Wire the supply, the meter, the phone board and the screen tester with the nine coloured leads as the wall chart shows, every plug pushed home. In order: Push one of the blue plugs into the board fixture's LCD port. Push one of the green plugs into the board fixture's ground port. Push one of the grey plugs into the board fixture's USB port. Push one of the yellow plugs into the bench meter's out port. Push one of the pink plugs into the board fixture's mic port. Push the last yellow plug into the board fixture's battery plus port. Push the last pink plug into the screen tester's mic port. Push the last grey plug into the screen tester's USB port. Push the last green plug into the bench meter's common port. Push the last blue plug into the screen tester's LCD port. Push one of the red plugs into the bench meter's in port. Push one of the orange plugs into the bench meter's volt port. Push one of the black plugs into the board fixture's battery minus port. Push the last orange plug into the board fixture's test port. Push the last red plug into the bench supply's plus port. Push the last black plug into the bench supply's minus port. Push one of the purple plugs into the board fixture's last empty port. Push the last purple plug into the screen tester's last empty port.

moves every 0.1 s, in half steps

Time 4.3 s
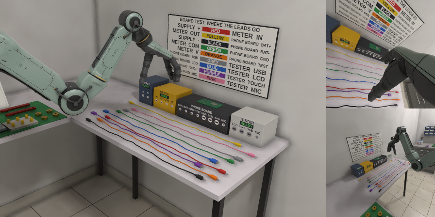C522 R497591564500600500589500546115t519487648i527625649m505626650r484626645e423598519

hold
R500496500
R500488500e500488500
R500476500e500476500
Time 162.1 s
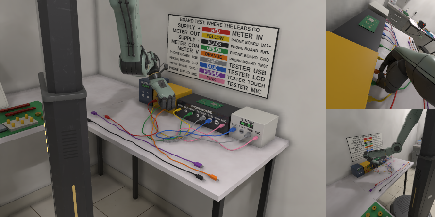C522 R509649624504599514558509419000t520544629i525562631m508553581r487550572e474572555

R512496517i502493496m500500497
R513496518
R513496518t503508496i501492495m500501497r500501498
R512496517
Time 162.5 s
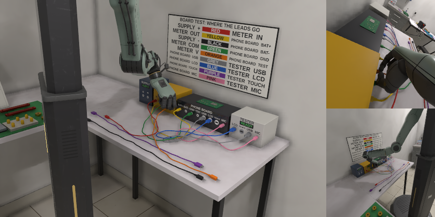C522 R509649625504599514558509419000t521544629i526563631m508553578r487551570e475571557

hold
hold
R507500506t503506496i501494496
R501500497500500500500t503498499i500504499m500498504r500498504
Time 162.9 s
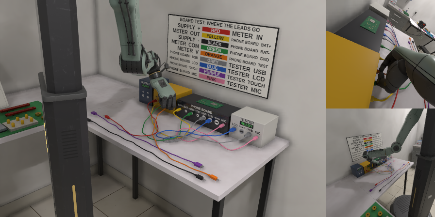C522 R509649625504599514558509419000t520544629i525562630m508554577r487551569e475571556

R498500495t502489501i498516500m500499509r500499506
R496496491t502488499i498518500m500499507r500497509
R497474484500500500500t501488500i498515501r500498508
R497454475504498500500m499500505r500499505
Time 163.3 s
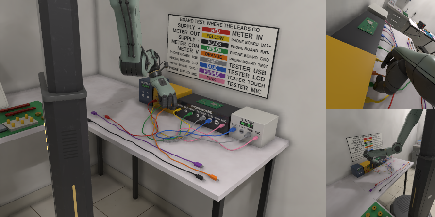C522 R509645622504599515558510419017t523531628i523581631m508552585r487548579e474573553

R504452455506500499500
R510460434509506500500t500500501
R515468421509510500500t500501500
R524484402507514501500
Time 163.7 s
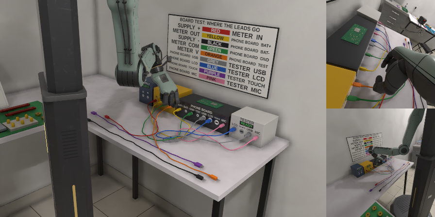C522 R511636608504598521554515418018t523530629i523583631m507552589r487548580e473578537

R531496383507520501500
R532502376505526502500
R533502378503528503500
R536502379502528504500
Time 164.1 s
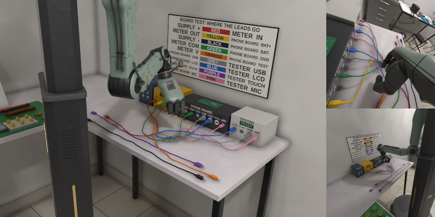C522 R519636581506597525537521410018t523530629i523583631m507552589r487548580e470581516

R538502380502528504500
R537502387501528506500
R536500394499528507500
R534500399496528506500
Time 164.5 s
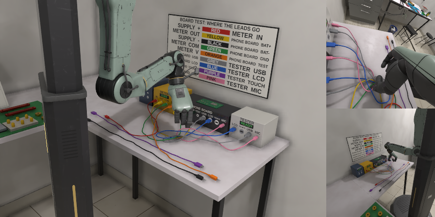C522 R527636557505597525517524404018t523530629i523583631m507552589r487548580e463581504

R531500403496526506500
R530502405498526505500
R529502408498526505500
R529504408496524506500
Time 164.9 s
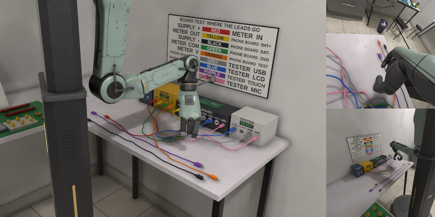C522 R534637536505597524497524403018t523530629i523583631m507552589r487548580e457580504

R524506406495528504500
R518510402496534502500
R509516402493538499500
R499522406488542499500
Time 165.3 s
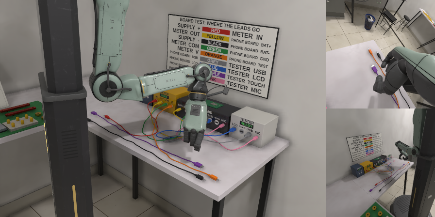C522 R537639515509598520471522407018t523530629i523583631m507552589r487548580e455580508

R488526420487544499500
R475528445482546499500
R466528467478544501500
R468526477479538503500
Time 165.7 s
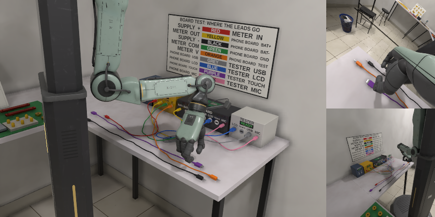C522 R531646503512599504442511419018t523530629i523583631m507552589r487548580e455580509

R477524482484530503500
R485522485490522502500
R490518487495514502500
R495510494
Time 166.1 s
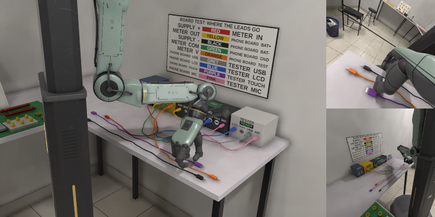C522 R528650499511599496430504428018t523530629i523583631m507552589r487548580e457581510

R499504498500502500500
R500500500
hold
hold
R510514489499502503500i500499500
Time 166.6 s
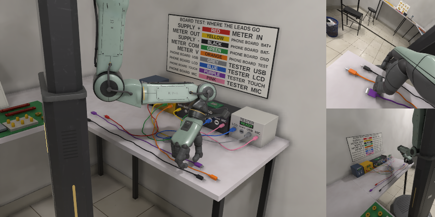C522 R528650499511599496430505429018t523530629i523583631m507552589r487548580e457581510

R521528478499506503500t500504500i501495500
R521532478502506504500t500505500
R514530483502506504500i501495500
R508522490i500495500
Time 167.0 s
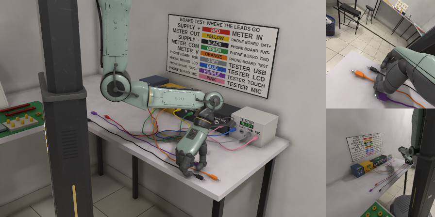C522 R532657495508600496427503432011t523535629i524578631m507552589r487548580e463581512

R503514497i500495500
R500508500t499502500i500495500
R498504501t500503500i501494500
Rt500503500i501495500
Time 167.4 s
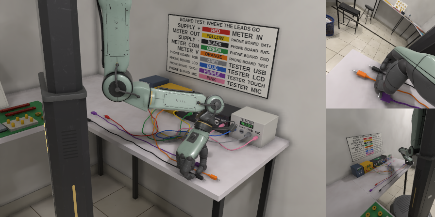C522 R532659494508600496427503432006t522537629i524572631m507552589r487548580e464581512

Rt500503500i501495500
Rt500503500i500495500
R500502500t500504500i500495500
Rt500504500i500495500
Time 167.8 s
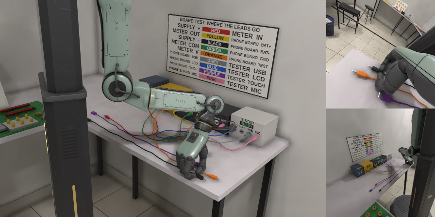C522 R532659494508600496427503432000t523541629i525565630m508552589r487548580e464581512

Rt500505500i501496500
Rt500501500i500499500
Rt500504498i500497498m500500499r500500499
Rt501507497i501494497m501500496r500500496
